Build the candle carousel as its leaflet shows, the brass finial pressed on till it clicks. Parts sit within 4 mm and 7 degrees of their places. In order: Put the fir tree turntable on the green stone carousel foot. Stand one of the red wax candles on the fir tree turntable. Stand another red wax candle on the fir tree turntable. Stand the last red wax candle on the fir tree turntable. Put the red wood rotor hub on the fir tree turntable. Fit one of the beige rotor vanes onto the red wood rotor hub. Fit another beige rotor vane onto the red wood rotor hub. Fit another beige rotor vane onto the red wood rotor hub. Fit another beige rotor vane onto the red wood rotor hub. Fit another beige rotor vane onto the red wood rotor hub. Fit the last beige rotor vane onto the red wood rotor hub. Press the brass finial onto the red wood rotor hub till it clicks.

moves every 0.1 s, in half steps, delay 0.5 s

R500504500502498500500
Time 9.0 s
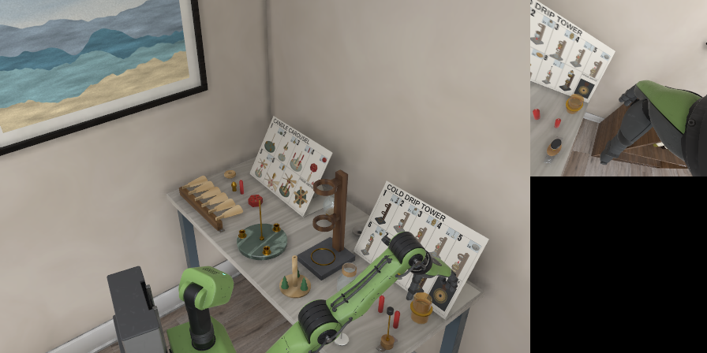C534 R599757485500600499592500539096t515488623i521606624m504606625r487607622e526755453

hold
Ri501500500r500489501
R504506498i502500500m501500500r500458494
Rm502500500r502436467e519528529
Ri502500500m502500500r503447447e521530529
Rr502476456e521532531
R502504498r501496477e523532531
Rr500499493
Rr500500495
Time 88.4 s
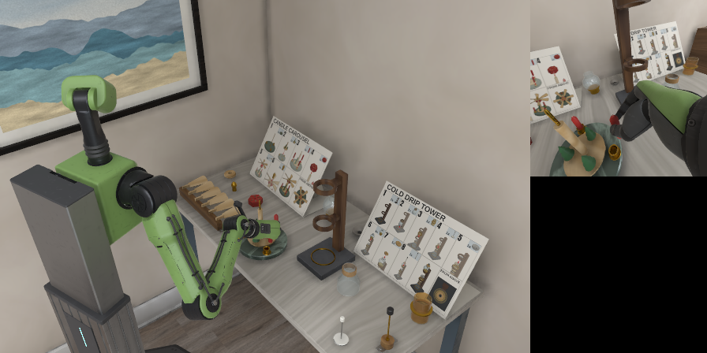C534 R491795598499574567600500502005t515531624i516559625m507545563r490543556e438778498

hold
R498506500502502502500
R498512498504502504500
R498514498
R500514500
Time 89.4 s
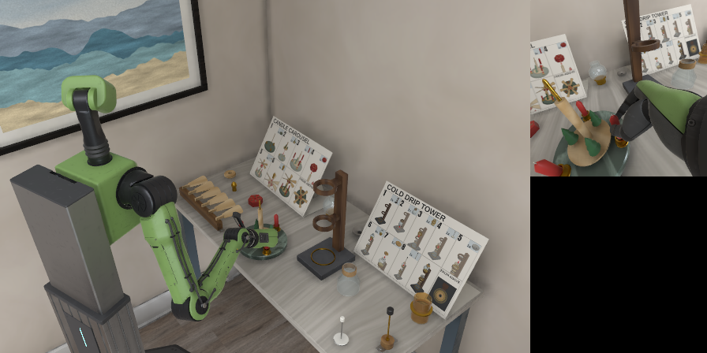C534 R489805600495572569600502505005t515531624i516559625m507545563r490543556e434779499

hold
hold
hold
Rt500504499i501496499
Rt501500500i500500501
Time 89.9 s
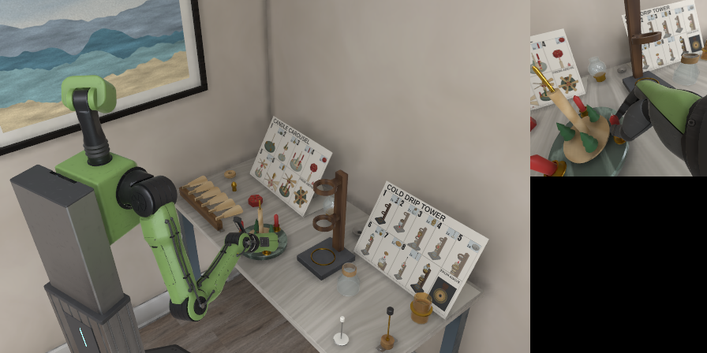C534 R489810600495572569600501506005t515531624i516559625m507545563r490543556e432780499

Rt500498500i500502500
R500502502t500497500i500503500
Rt499496500i499504499
Rt499493500i499509500m500500502r500499502
Rt499496500m500497504r500498506
Rm500499507r500497507
Rm500500504r500498506
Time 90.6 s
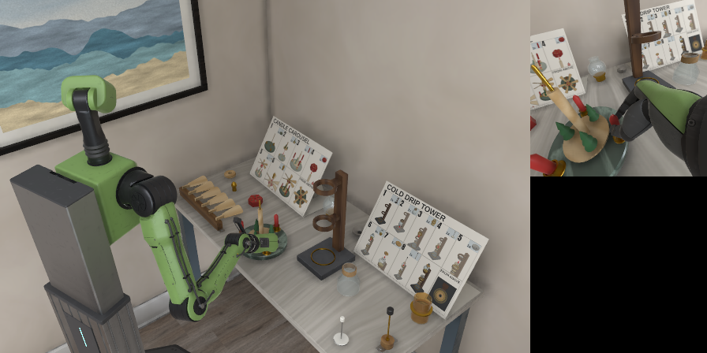C534 R489810599495572569600502506008t516530624i516560626m507545563r490543556e432780499

Rm500501505r500499504
Rm500500505r500500503
hold
R500490490
R501474476500502500500
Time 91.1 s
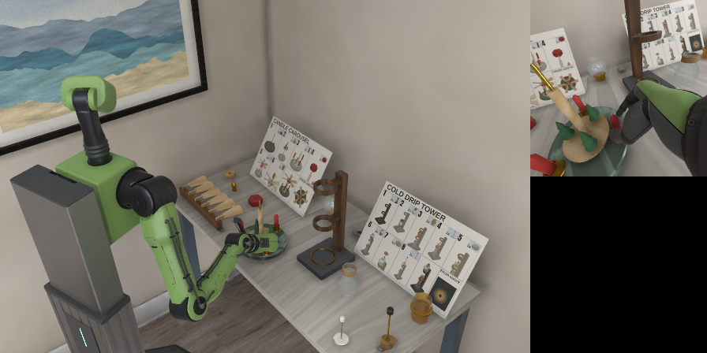C534 R489810600495572569600502506017t515524624i515569626m507543568r490541562e432780499

R502460464500504500500t500491501i500508500
R504454458500504500500t500487501i500513500
R509444470494500492500t500492500i500507500
R518432491485496483500t500489500i500510500
R529426523483492477500t501486500i500513500
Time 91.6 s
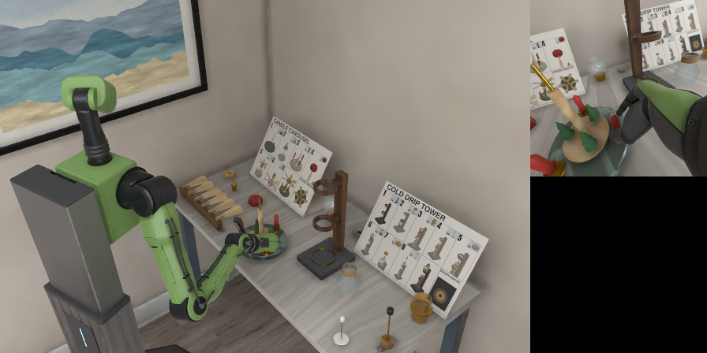C534 R489809598495572569600502506017t515524624i515570626m507543574r490540566e434778496

R543430554485492475500i500513500
R550442578489494478500
R550454590493494486500
R550468594498496492500
R551478598498496498500
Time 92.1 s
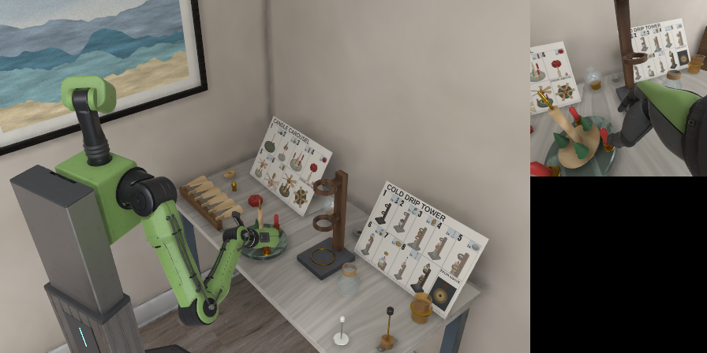C534 R492794592501576564600494506037t514511625i515582626m507543574r490540566e445773491

R547492600496496502500
R543506602494496508500
R540526594493498512500
R534546583489498517500
R525556561485498517500
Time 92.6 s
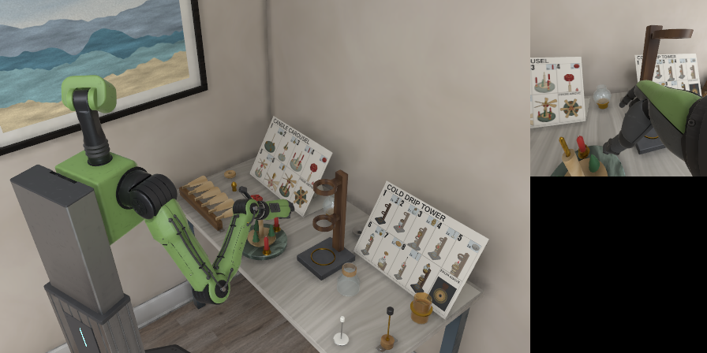C534 R505782613508580559597481513053t515500625i515593626m507543574r490540566e449779523

R518554535485500515500
R513542513488502511500
hold
R502504498
hold
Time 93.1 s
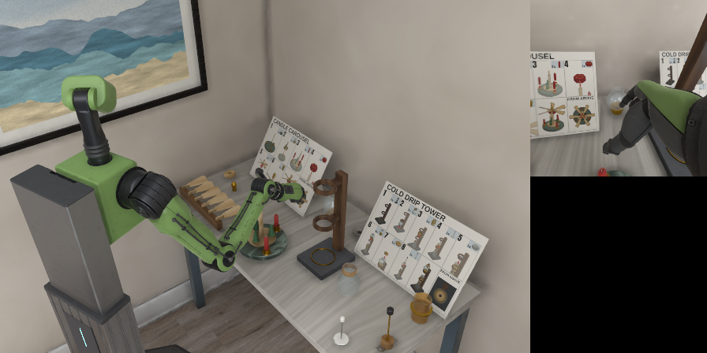C534 R515788638498585552598493517053t515500625i515593626m507543574r490540566e453773551

R500500498500500500500
R500500500 B500500504
B500500518
B500500536
R498500504 B500500552
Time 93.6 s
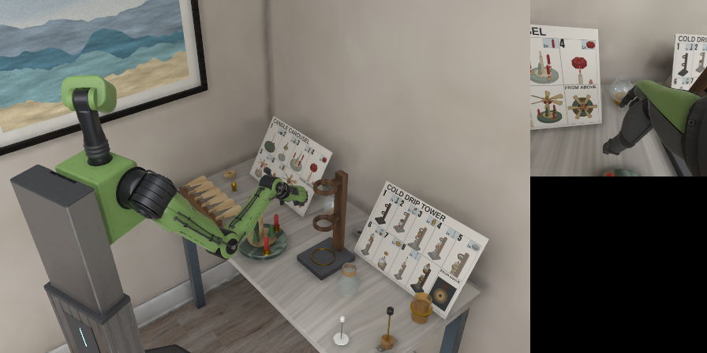C534 R516795641492588547599500517053t515500625i515593626m507543574r490540566e454771555

B500500561
R498500502 B500500562
B500500555
B500500541
B500500522
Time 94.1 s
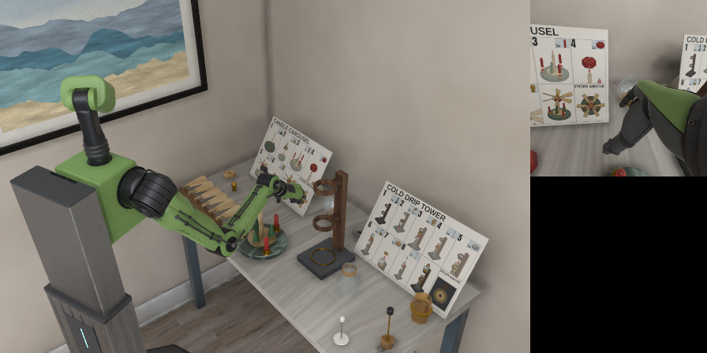C534 R509795650489588546597500523053t515500625i515593626m507543574r490540566e451771562

R502500498
R504500496
hold
hold
hold
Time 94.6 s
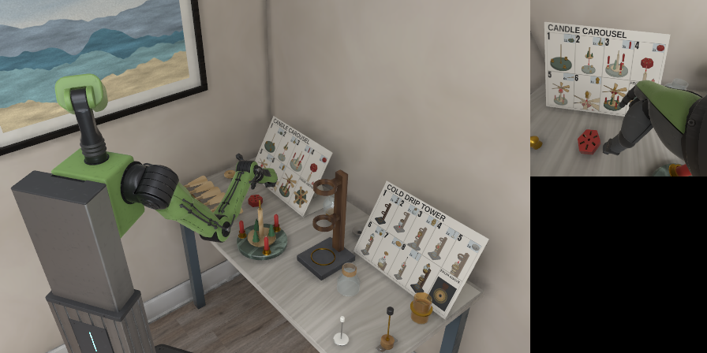C534 R484795675480588543591500542053t515500625i515593626m507543574r490540566e445771576

R498516510498496498500
R495532520496492498500
R491548528494488498500
R487558531494486496500
R485562531494484496500
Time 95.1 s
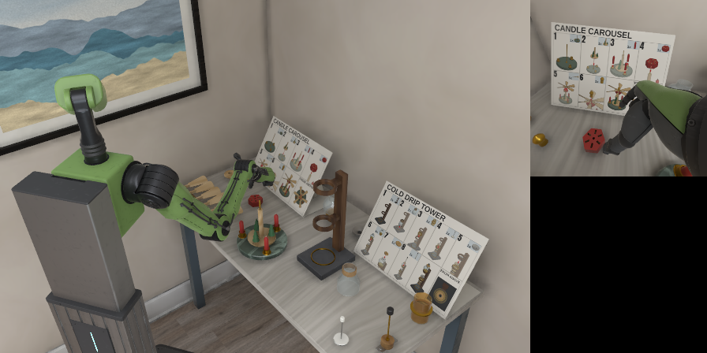C534 R484795675481588543591500542053t515500625i515593626m507543574r490540566e446771576

R483560527494486496500
R487550521496488496500
R489538515498492498500
R492520506
R498506502
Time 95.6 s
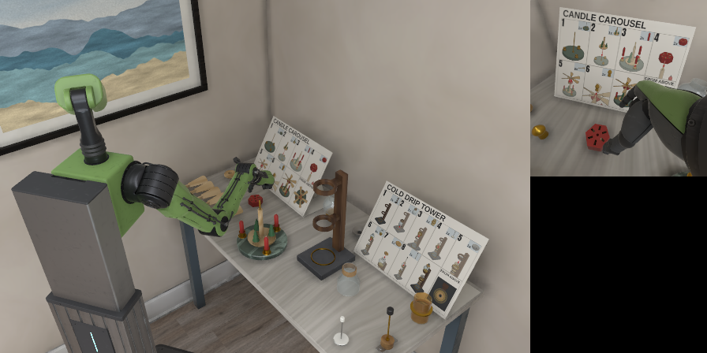C534 R482806681479591537587500550053t515500625i515593626m507543574r490540566e443768582

R502500500500500500500
hold
R500502500
R496514504500498500500
R494526506
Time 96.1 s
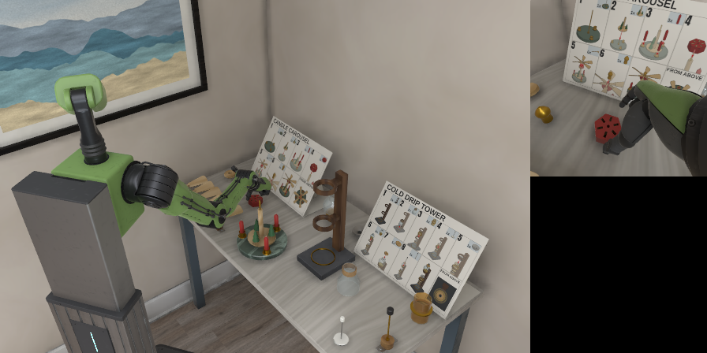C534 R479817685478592532583500556053t515500625i515593626m507543574r490540566e442765586

R492532508500496500500
R492532510t500503500i500497500
R494528510500496500500
R494522508t500503500i500497500
R496512504t499503500i500497500
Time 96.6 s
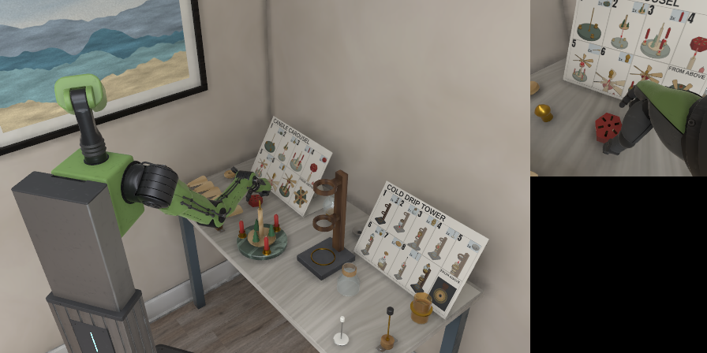C534 R478819686478592532582500557053t515500625i515593626m507543574r490540566e442764588

Rt499503500i500497500
Rt500503500i500497500
Rt500503500i500497500
Rt500503500i500497500
Rt500503500i500496500
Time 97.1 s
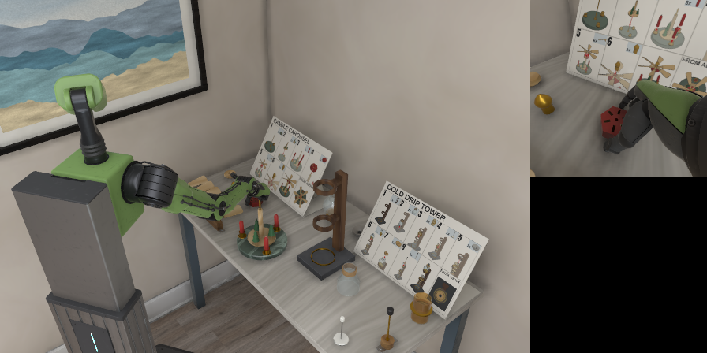C534 R477826688477592532581500559048t515503625i515589626m507543574r490540566e442761592

Rt500503500
Rt500503500i500496500
Rt500503500i500496500
Ri500496500
Rt500503500i500495500
Rt500503500i500500499
Rt500501500i500497500
R498500500t501506499i501493499m500500499r500500499
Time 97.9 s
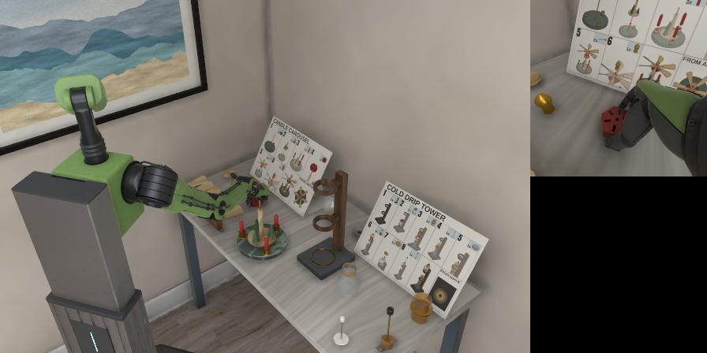C534 R477826688477592532581500559038t515510625i515582626m507543574r490540566e442761592

Rt501509499i501488499m500500497r500500497
Rt501511499
Rt501513499i501487498m500500497r500500497
Rm500500497r500500497
R500488500t500513499m500500497
R500472500m500500497r500500497
R500458498
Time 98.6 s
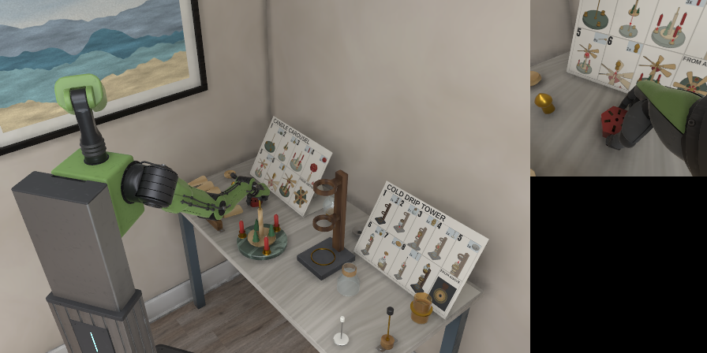C534 R477826688477592532581500559034t515511624i515578625m507543572r490540564e442761592

R498450496498500500500t501513499m500500497r500501497
R499440484496502500500
R504430466496506500500
R512422447498510500500m500501498r500501498
R519418437498514500500
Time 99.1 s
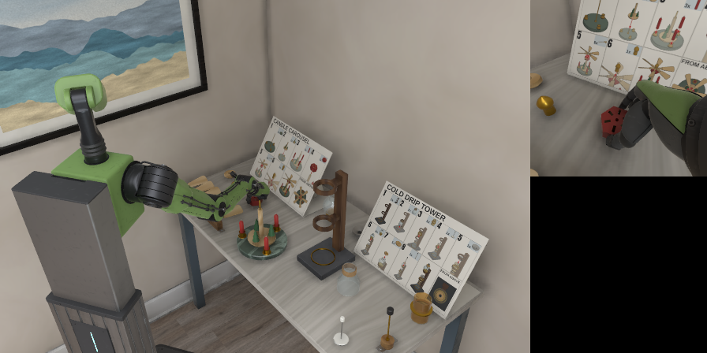C534 R477822688477592532581500559034t515511624i515577625m507543567r490540560e442763590

R523418431500516500500
R525420429502518498500
R523422425504520498500
R521424423504522498500
R518428419504522498500
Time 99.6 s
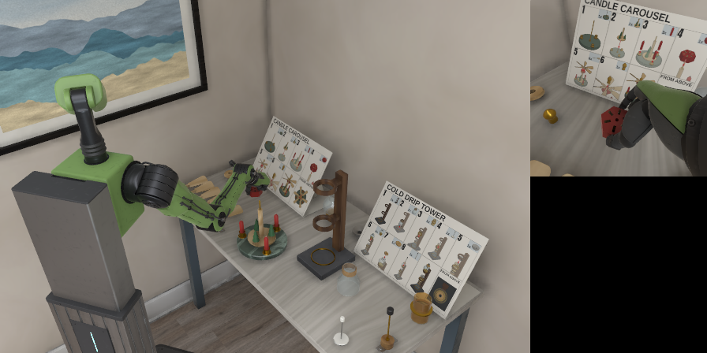C534 R479804679479593531584501555034t515512624i515577625m507544564r490542557e443769580

R514430415504524498500
R508436410504526500500
R504440408502526500500
R498448404500528502500
R494458402498530502500
